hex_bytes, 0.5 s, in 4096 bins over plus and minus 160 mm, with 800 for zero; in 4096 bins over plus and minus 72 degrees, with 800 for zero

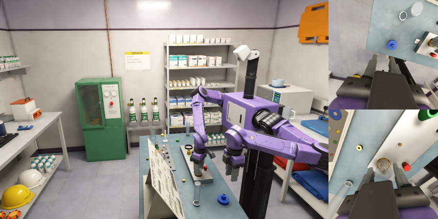R 198 715 996, 0 100 0, 60 0 80, 56. L 309 591 770, 0 100 0, -23 0 97, 36. Base. Camera 792, 0 32 95, 100 1 0

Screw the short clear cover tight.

80180880B80380021A6848008008008008008009E4800800800
